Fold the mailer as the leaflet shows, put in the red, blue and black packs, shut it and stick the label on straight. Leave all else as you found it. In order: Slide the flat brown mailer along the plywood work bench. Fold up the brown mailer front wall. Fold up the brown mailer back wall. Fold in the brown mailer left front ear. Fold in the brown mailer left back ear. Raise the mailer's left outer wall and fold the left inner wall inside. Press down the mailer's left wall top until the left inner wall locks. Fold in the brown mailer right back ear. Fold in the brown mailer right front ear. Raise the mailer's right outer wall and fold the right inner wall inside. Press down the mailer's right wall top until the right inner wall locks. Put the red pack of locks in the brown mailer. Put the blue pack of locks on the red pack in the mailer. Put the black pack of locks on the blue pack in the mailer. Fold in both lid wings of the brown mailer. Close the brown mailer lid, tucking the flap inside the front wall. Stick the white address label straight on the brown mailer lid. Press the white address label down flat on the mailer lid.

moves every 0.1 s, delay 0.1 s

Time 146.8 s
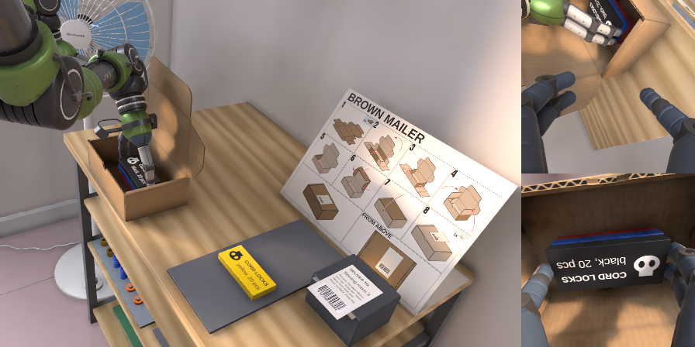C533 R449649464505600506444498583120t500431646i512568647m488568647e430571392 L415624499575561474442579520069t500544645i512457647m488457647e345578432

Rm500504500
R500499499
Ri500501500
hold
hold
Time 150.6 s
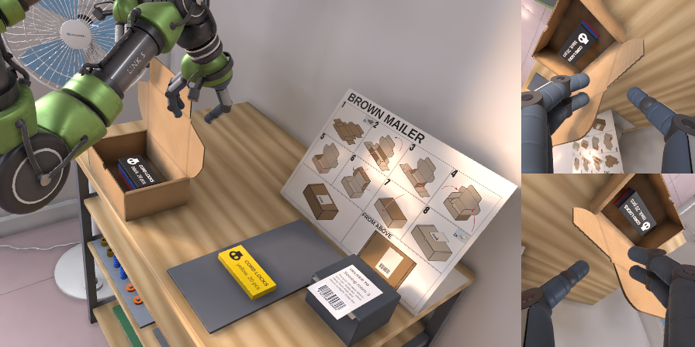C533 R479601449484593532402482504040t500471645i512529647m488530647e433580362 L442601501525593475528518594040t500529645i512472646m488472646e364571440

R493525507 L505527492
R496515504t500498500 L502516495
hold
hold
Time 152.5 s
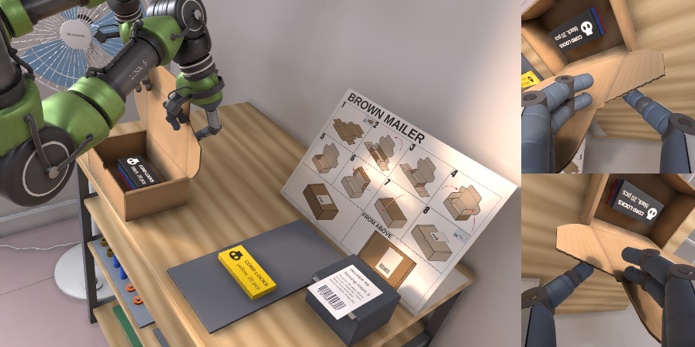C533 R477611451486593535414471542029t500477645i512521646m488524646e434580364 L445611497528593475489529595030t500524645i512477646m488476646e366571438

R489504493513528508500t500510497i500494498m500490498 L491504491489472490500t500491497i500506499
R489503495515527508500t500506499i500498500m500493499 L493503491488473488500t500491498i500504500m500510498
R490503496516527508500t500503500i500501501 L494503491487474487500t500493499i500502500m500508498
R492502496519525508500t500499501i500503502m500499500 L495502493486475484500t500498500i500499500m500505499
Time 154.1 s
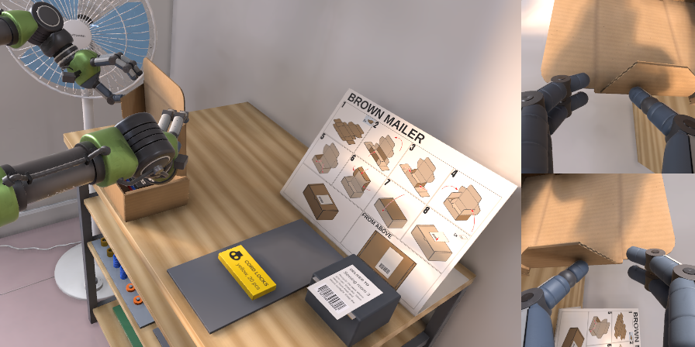C533 R472612446510508599506400508041t500470646i512528646m488529647e408577329 L439612494597508477492600498043t500532646i512472647m488471647e345578430

Lt500499500
R500497499
Rt500501500 Lt500498500
L500499497500501499500t500498500
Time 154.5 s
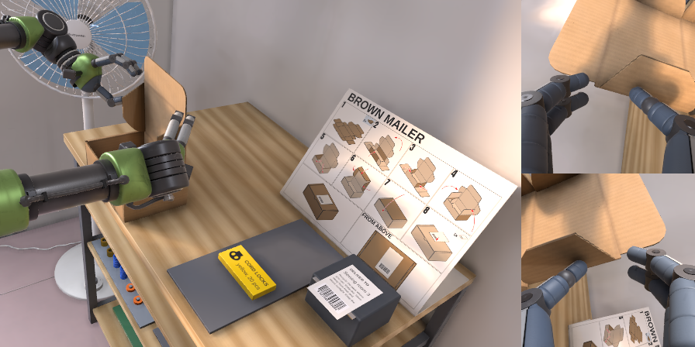C533 R473612446506499600520402497043t500468646i512528646m488529647e408578334 L438612495596499473496598480043t500532646i512472647m488471646e348576437

Lt500498500
Rt500501500 Lt500498500
Rt500501500 Lt500498500
L501499498
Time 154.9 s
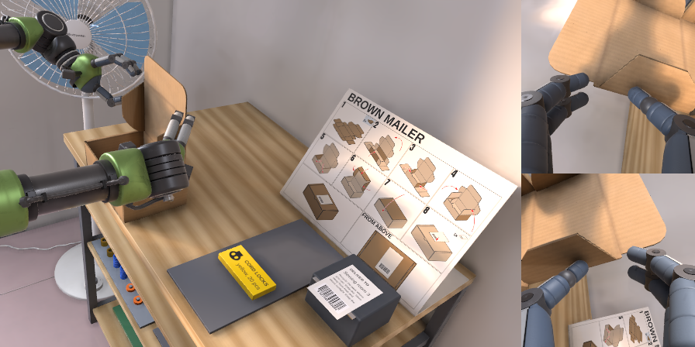C533 R473612446506498600520402497041t500470645i512528646m488529647e408578334 L438612495596498473497598480042t500530646i512472647m488471646e348576438

Lt500498500
hold
R499498501499499503500t500497500i500503500m500502500 L501499498500501501500t500499500
R500498501497499509500 L501499498497501501500
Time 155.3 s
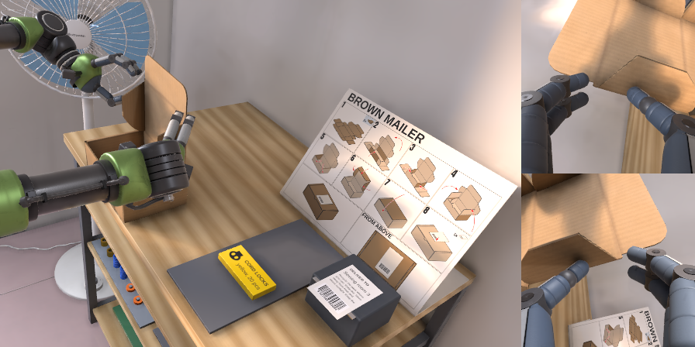C533 R473612445506498600520402497041t500470645i512528646m488529647e408578334 L438612495596498473497598480040t500529646i512472647m488471646e348576438

R501497502495498514500t500493500i500505500m500505500 L501499498495501501500t500501500i500499500m500499500
R502497502494496516500 L501500498494500501500
R503496503494495516500t500491500i500505500m500506500 L501499498495500501500
R503496503494493514500t500492500m500504500 L501499498496500501500t500501500
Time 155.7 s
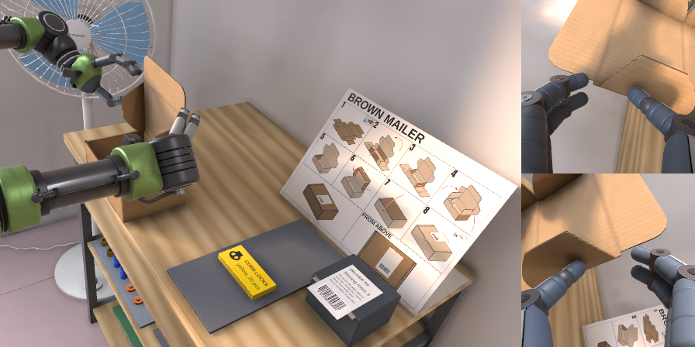C533 R474611446504504600535406503050t500466645i512533646m488533647e410579337 L438612495596497473495597474042t500530646i512471647m488471646e348576439

R503497504494492512500t500490500i500506500m500505500 L501499499497501501500t500502500i500499500m500499500
R504497505493490510500m500504500 L501499499498501501500
R505497506491488507500t500491500i500506500m500506500 L502499499498501501500i500499500
R504497507489486505500t500493500m500504500 Lt500501500
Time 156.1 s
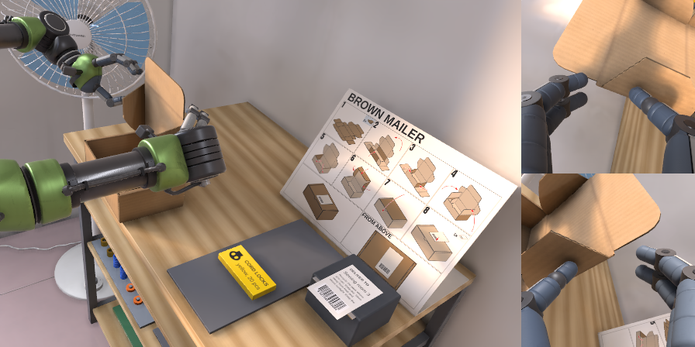C533 R475610447494511599547413513063t500457645i512538646m488538647e416580342 L438612495596498473494595471044t500532645i512470647m488470646e349575440

R502497507488483502500t500493500i500504500m500504500 L501500498499500501500
R499497508488479498500m500503500 L500500497499500502500
R495497507490474493500t500495501i500503500m500504500 L499502496498500502500
R492498506495470488500t500497501i500503500m500503500 L497503495498501502500
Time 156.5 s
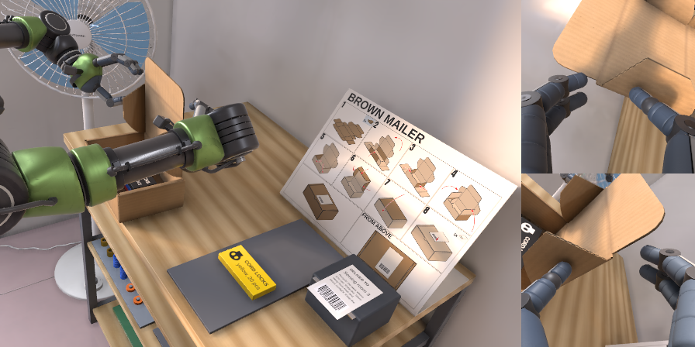C533 R475610450473523594544416533074t500451645i512542646m488542647e427581350 L438612495596499474493595469045t500532645i512470647m488470646e349575440

R488500501502471486500t500496500i500505500m500505500 L494506494499502500500t500502500i500498500m500498500
R484504495509475485500t500498500 L490509491500504499500t500503500
R479508488515480485500t500496500i500505500m500505500 L487512489501506496500t500505500i500497500m500497500
R475512483518483485500i500504500 L485515488502509495500t500506500
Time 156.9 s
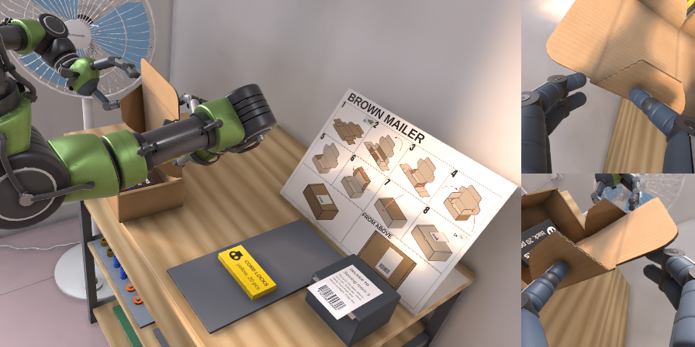C533 R471611450449527582518410541082t500447645i512547646m488547647e435580357 L436615493596498471492594468046t500532645i512469647m488469646e348575440

R474515482519484485500t500495500i500506500m500505500 L486518489504512494500t500508501i500496500m500496501
R475517484518483484500t500497500i500505500 L489519491507515495500t500507501m500497500
R477520486516481483500t500496500i500506500m500505500 L493520492512520496500t500509500i500495500m500495500
R479523488515479482500 L497521493519526498500t500507500
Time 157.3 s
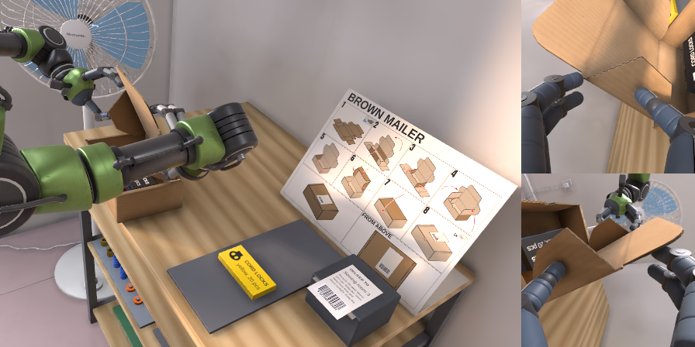C533 R462615444438521575493403522092t500443646i512554647m488551647e429581352 L432621490590494458494596474056t500538646i512465647m488465647e349574444

R484521490512482484500 L500517494519525499500
R490514494t500503500i500496500m500498500 L501509495513517500500
Rt500511501i500489501m500492500 Lt500497500i500503500m500502500
Rt500518500i500484501m500487500 L500500496502503501500t500489499i500508499m500507499
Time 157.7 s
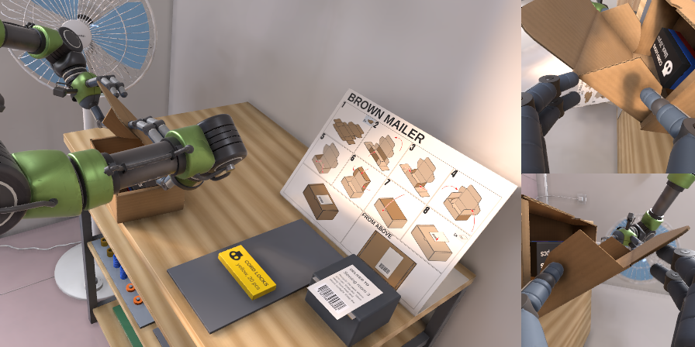C533 R457622441429524566474404508096t500442646i512558646m488553647e427581350 L431626488577501436492599493065t500544645i512461646m488462646e356567456

Rt500518500i500484501m500488500 Lt500482498i500513499m500511499
Rt500513500m500491500 Lt500483497i500513498m500511498
Rt500508499i500489499m500493499 Lt500491498i500510499m500508499
Ri500491499m500495499 Lt500500501i500505500m500502500
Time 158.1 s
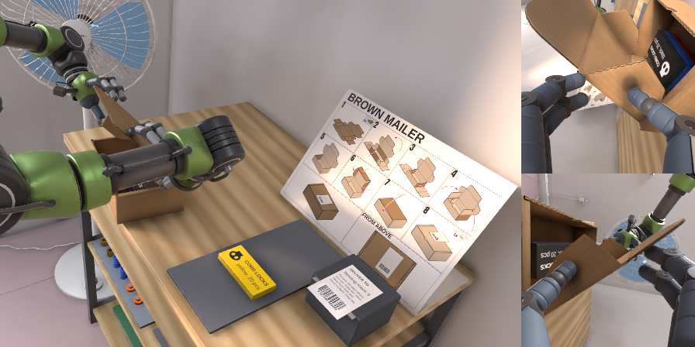C533 R457622441428524566474404508069t500456646i512545647m488540647e427581350 L431626488576502435492600494040t500528643i512469646m488473645e357566456

Lt500505502i500502500m500498501
Rm500498500 L500500498t500507502i500500501m500496501
Rt500503500 Lt500507501i500499500m500496501
Rt500502500i500496500 Lt500506501m500496501
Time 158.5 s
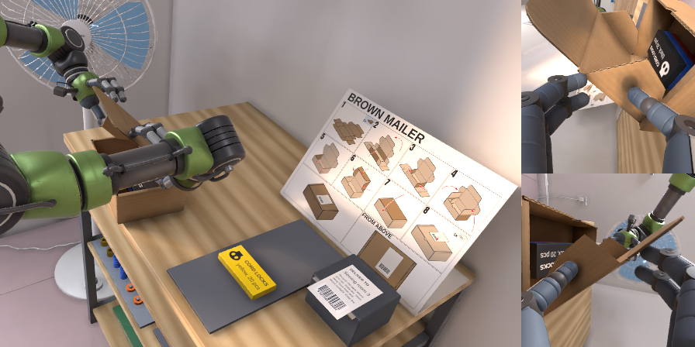C533 R457622441429524566474404508064t500458645i512542646m488536646e427581350 L431626488576503435492599494043t500531645i512470646m488472646e357566456

Rt500501500i500497500m500501500 Lt500505500i500498500
R499500498 L501500498502501501500i500494500m500493500
R498505492499503501500t500497501i500502501m500506501 L503501495509505503500t500504500i500493500m500493500
R496510486498506503500t500498500i500501500m500506500 L505501492515510506500i500494501
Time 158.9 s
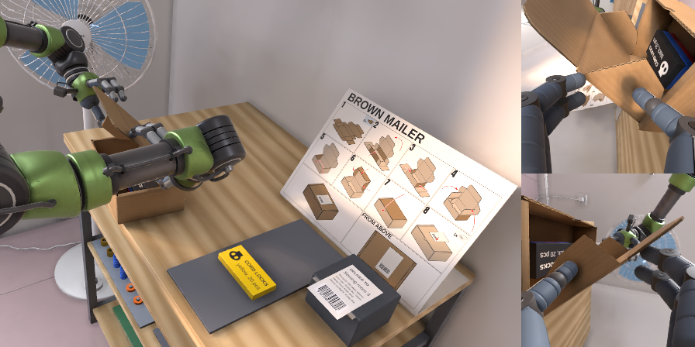C533 R457622441429524566474404508064t500458645i512542646m488537646e427581350 L431626488575504434491600496051t500536645i512467646m488467646e357566456

R496513484497507503500t500488500i500511500m500516500 L506501490518511509500t500508501i500491501m500492500
R497512487498505503500t500485500i500514500m500517500 L506501491516510511500t500506501i500495501m500495501
R499511492499503502500t500484499i500515499 L504501493512507512500t500510500i500493500m500492500
R500509496t500488499i500511499 L501500495508503513500t500507500i500496500m500496500
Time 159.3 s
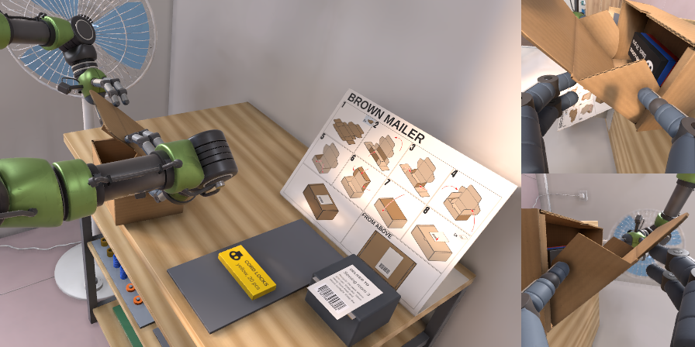C533 R456626436432524570479403512090t500445646i512554647m488552647e423581347 L432628485565524428482597516066t500542646i512459647m488459647e358568452

R500507499500500501500t500492499i500507499 L495500494502495516500t500509500i500494500m500494500
L491500492497488519500t500505500i500495500m500495500
Rt500488498i500498500 L488499491493482521500i500494500m500495500
Rt500486498i500495501 L488499491491480519500t500501500i500494500m500496500
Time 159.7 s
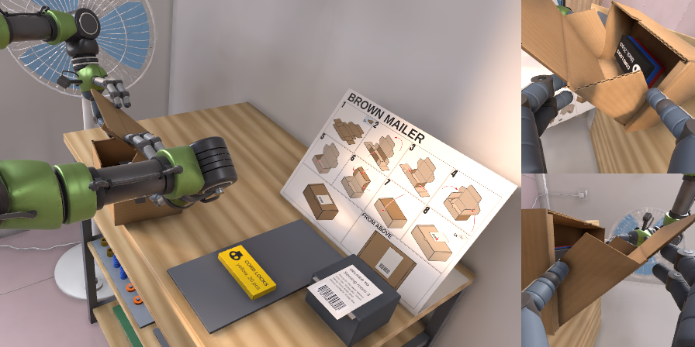C533 R456628436433523570480403512095t500447646i512562646m488556647e423581347 L431628483564539433462591517081t500551646i512452647m488453647e357571447

Rt500485498 L492501491488481511500
Rt500484497i500494501 L497502492487484502500t500505500i500495500m500494500
Rt500484497i500494501 L499505494490489495500
Rt500483497i500494501 L500505498496494493500
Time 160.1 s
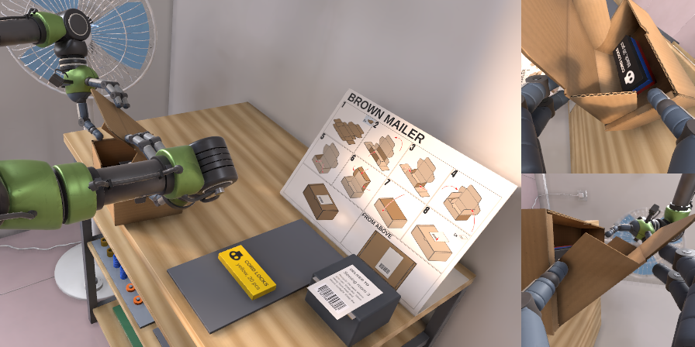C533 R456628436433523570480403512095t500446647i512560646m488556647e423581347 L429629480572539443450586495088t500553646i512447647m488448647e354574441

Rt500482496i500493501 L500505498499498494500t500504500
hold
R499505499t500482495i500493500 L501503499t500507500
Rt500481495 Lt500508499
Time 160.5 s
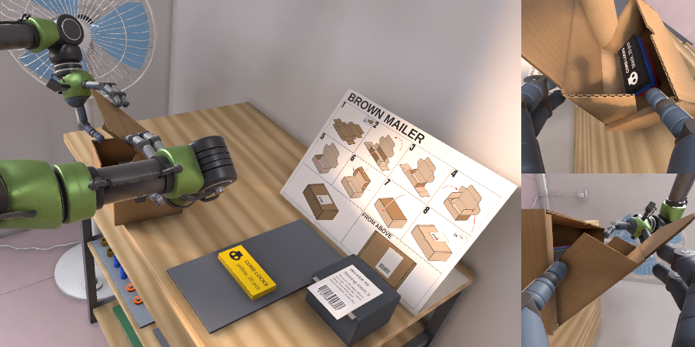C533 R456627436433523570480403512095t500445647i512558646m488556647e424581347 L429629480576533444455589492088t500550646i512445647m488446647e352574440

Rt500480495 Lt500510499
Rt500479495i500495501 Lt500511499
R496505498502499496500t500479494 Lt500512498
R493506496506497489500t500478494i500496501 Lt500513498
R490506495509495482500 Lt500513498
